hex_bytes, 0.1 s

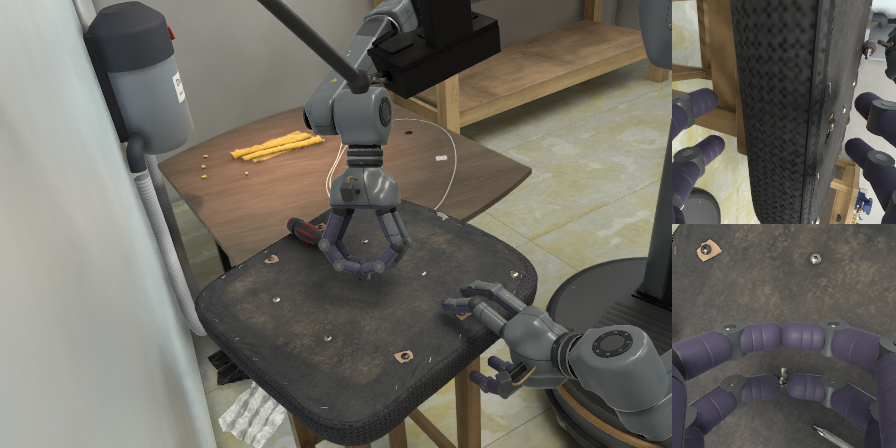R -38 625 804, -12 87 -47, -96 3 29, 0, tips 22 -9 156, 22 7 155, -22 11 155, -22 -13 155. L 125 706 723, -55 42 72, -26 -91 33, 111, tips 22 67 176, 22 -63 176, -22 -63 176, -22 66 176. Camera 873, -7 54 84, 99 14 0

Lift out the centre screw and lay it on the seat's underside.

8307C481C81D8DC7AFFFF8008008008008008008008008008008008008008008008008008003DB800800800800800800800800800800800800
